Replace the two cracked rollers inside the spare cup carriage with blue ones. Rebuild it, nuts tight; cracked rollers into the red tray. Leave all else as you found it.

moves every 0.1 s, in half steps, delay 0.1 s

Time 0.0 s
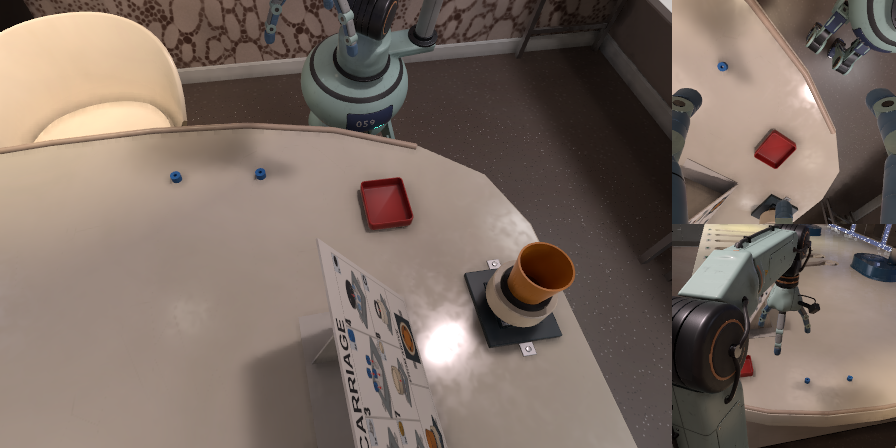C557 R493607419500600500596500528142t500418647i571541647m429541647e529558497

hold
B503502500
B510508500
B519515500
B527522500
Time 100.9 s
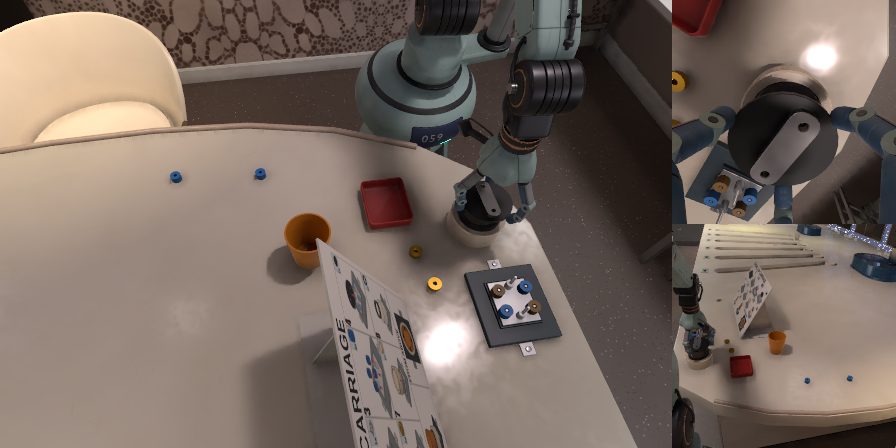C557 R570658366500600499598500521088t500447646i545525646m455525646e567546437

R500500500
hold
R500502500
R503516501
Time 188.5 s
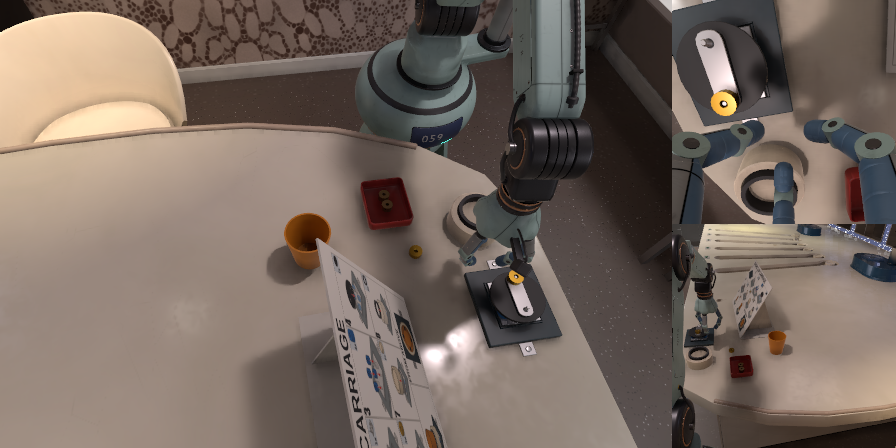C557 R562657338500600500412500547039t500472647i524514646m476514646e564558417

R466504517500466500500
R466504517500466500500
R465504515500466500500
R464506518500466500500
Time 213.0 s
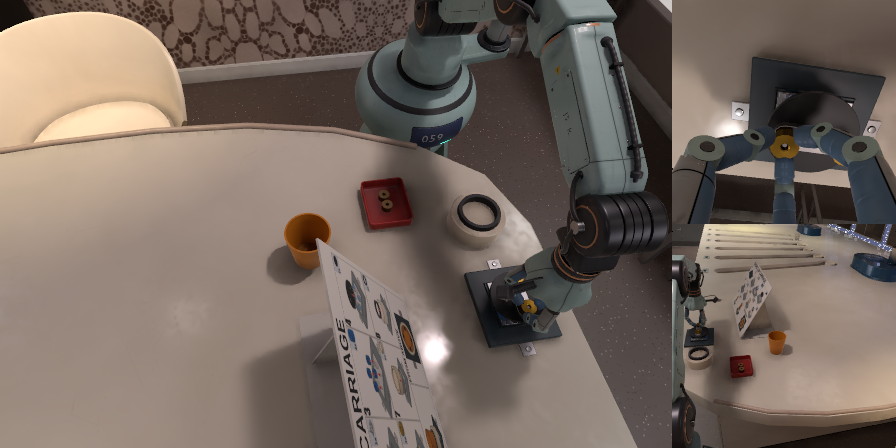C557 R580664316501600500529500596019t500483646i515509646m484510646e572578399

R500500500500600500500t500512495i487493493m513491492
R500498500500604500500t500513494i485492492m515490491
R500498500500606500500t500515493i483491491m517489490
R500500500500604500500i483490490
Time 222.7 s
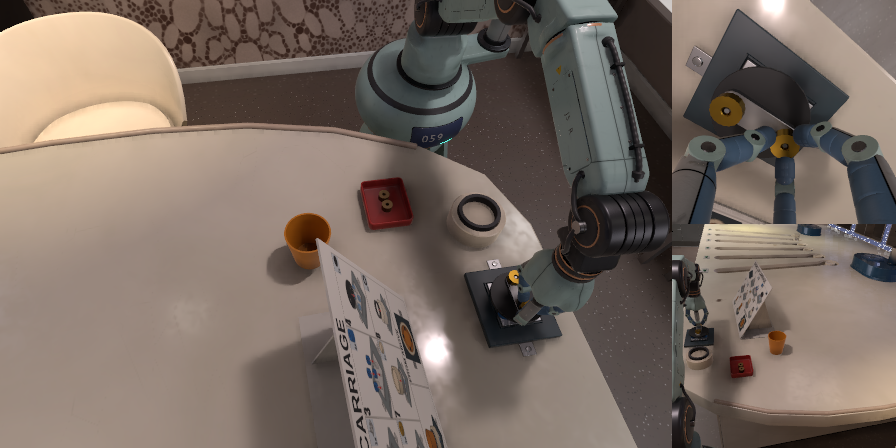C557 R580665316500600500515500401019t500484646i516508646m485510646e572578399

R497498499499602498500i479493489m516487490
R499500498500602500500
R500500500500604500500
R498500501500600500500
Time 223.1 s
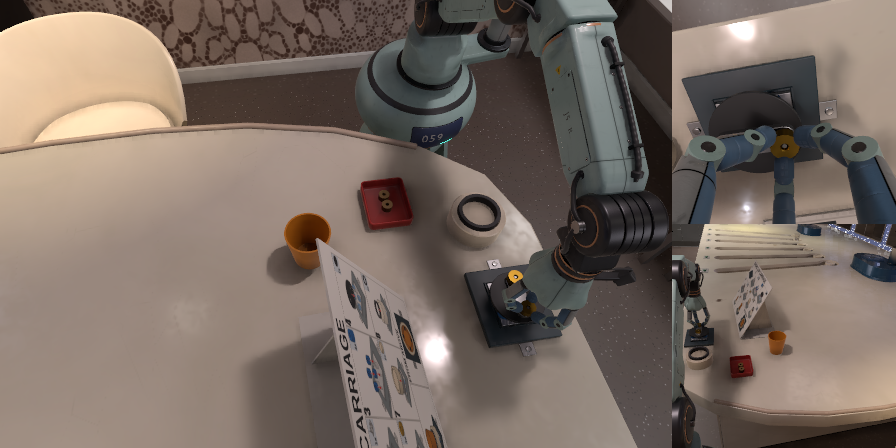C557 R580665316500600500440500420019t500484646i515509646m484509646e572578399

R498498501500600500500
R498498501500602500500
R498500501500604500500
R498500501500600500500i481491490
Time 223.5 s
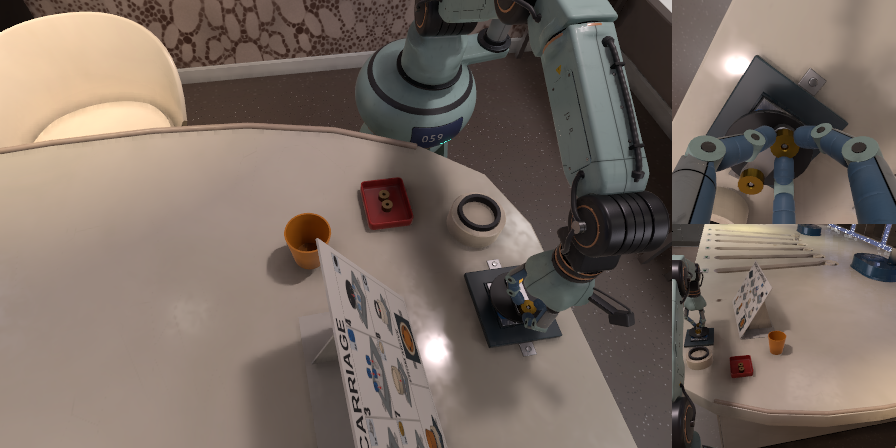C557 R580665316500600500400500494019t500483646i515510646m484509646e572578399

R498500501500592500500
R498498501500584500500
R498498501500576500500
R498500501500568500500
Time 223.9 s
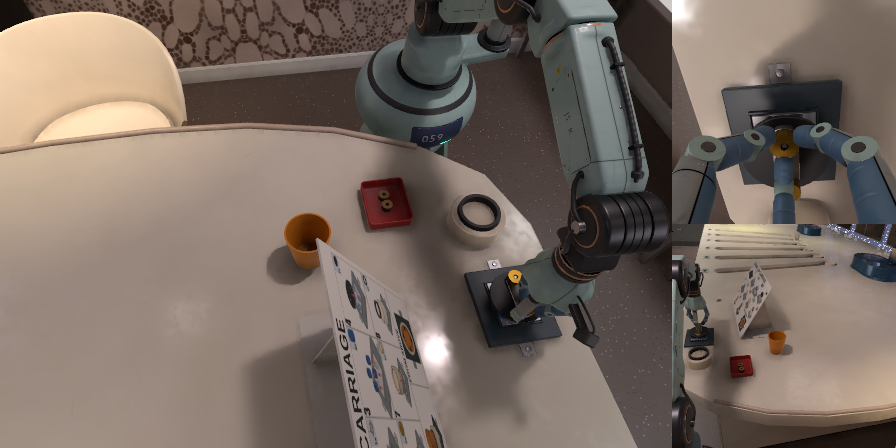C557 R580665316500600500417500555019t500483647i515509646m485509646e572578399

R498500501500562500500
R498498501500554500500
R498498501500546500500
R498498501500538500500
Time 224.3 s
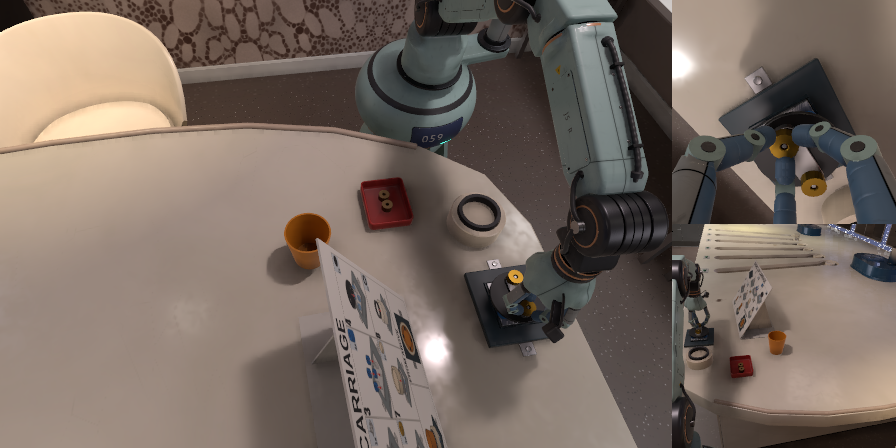C557 R580665316500600500446500584018t500483646i516507646m485510646e572578399

R501500502500522500500i480495489m515485490
hold
R498498501
hold
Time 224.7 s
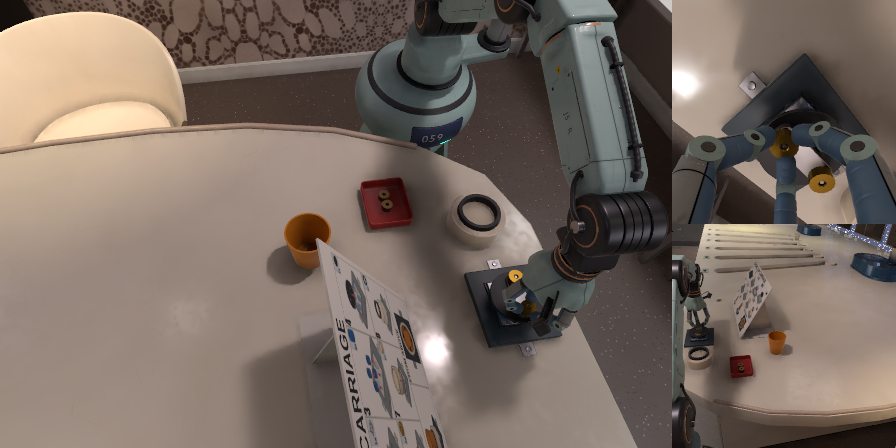C557 R580665316500600500455500589018t500483647i516507646m485511646e572578399

Rt500511495i485495493m512489493
Rt500504498i495499498m504496498
Rt500499500i501501500m499500500
Rt500497500i503502500m497501500
Rt500496500i504503500m496502500
R500500500t500494499i504504500m494502500
Rm496501500
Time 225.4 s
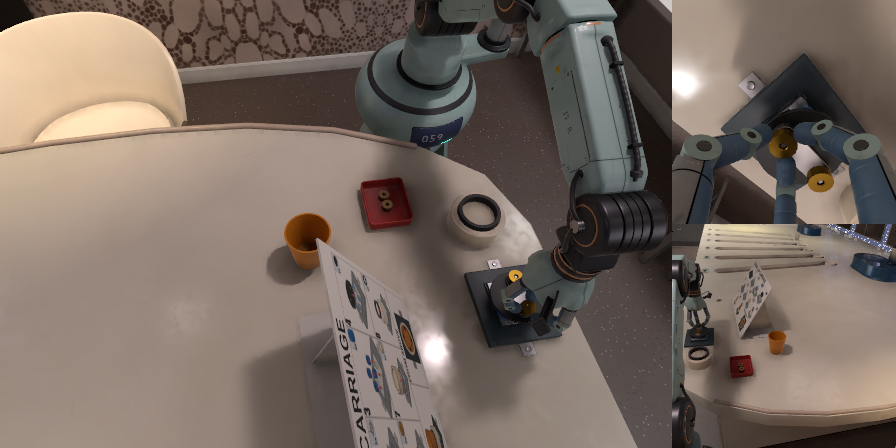C557 R580664316500600500455500589027t500479647i519509646m482512646e572578399

Rt500497500m498500500
hold
Ri500501500m500499500
Rt500501500
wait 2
R500484500
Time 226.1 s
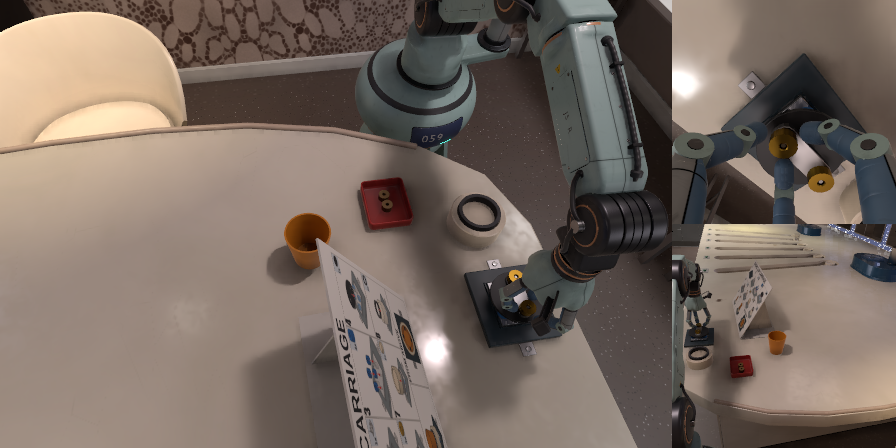C557 R580664316500600500455500589033t500476647i521512646m479512646e572578399

R501470502500496500500t500498500i501501500m498501500
R500474504500484500500
R499484509500470500500
R499492513500464500500
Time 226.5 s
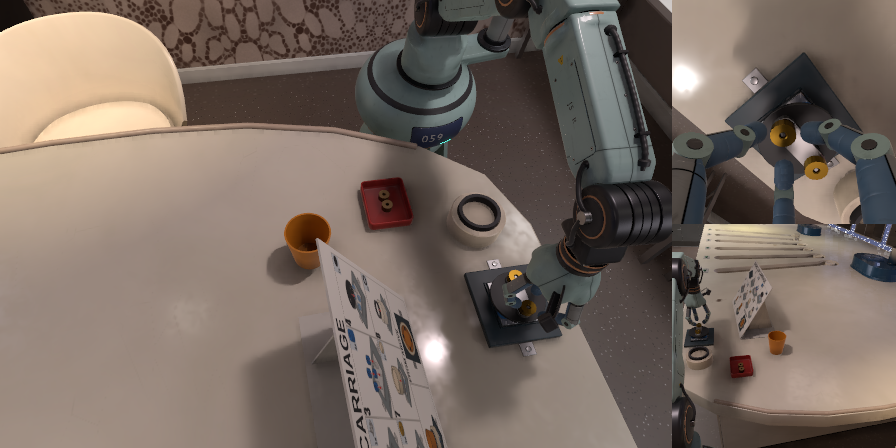C557 R580660316500600499450501587035t500474647i522513646m478513646e572576401

R497494514500462500500
R497496516500462500500
R497498516500464500500
R497498516500464500500
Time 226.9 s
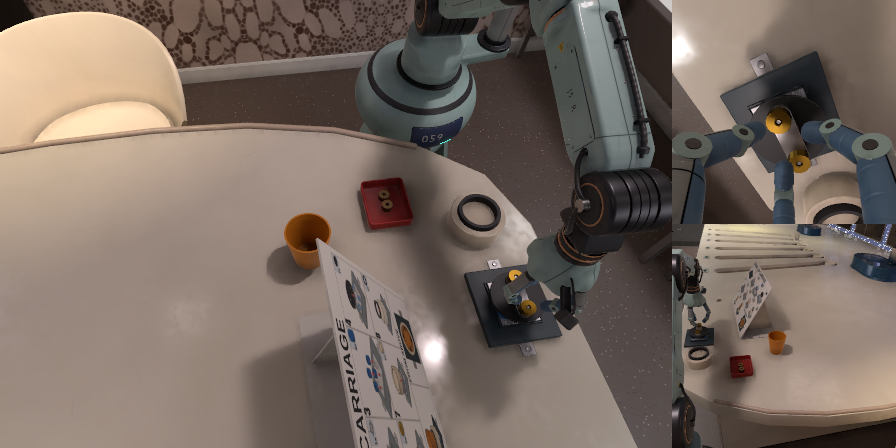C557 R580659320500600499425501566036t500474647i522513646m477513646e571572404

R497498516500464500500
R497500516501464502500
R497500516501464502500
R497500516500464500500
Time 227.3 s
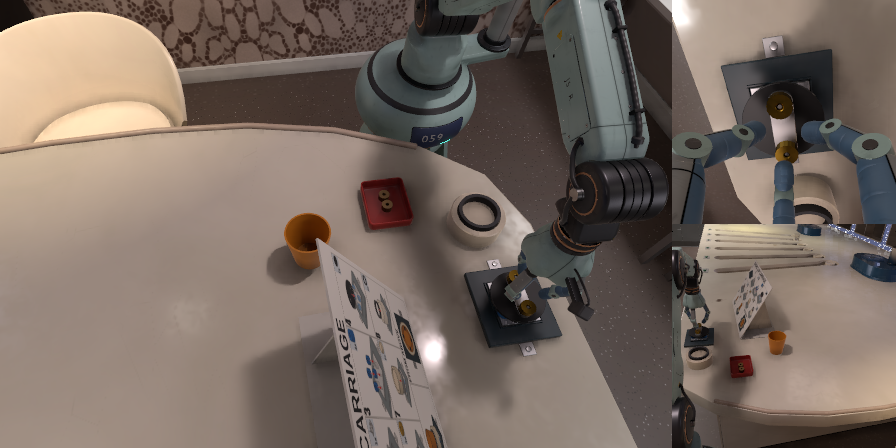C557 R579658324500600499410500543036t500474647i522513646m477513646e571569407

R497502514500464500500
R497502514502462499500
R497502516502462499500
R497504516500464500500
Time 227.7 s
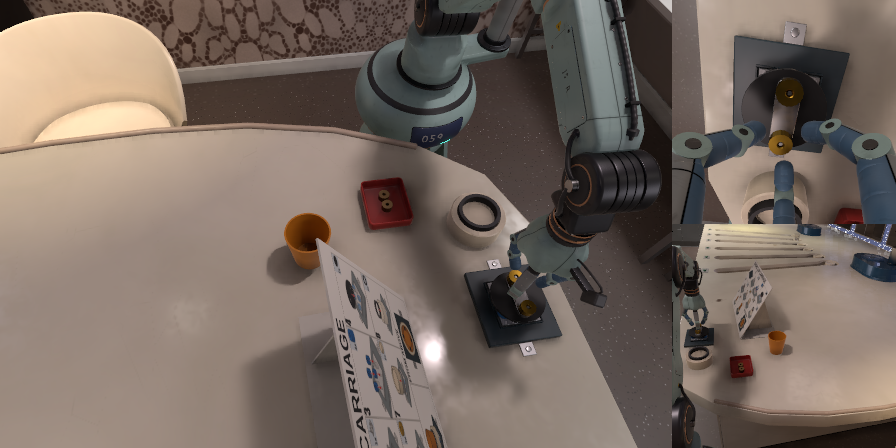C557 R579659327500600500401500516036t500474647i522513646m477513646e571566409

R499506513500464500500
R500510511500468500500
R499514509500474500500
R500520504500484500500
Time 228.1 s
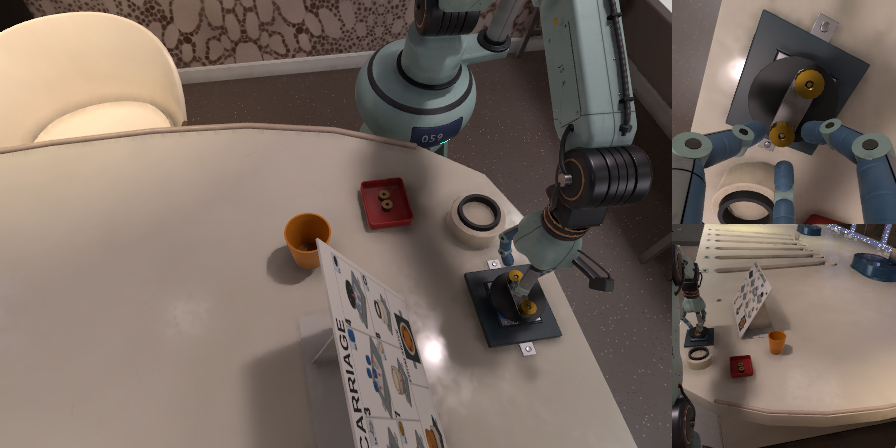C557 R578660329500600500400500492036t500474647i522513646m477513646e571565410

R500524500
R500518500
R500506500
hold
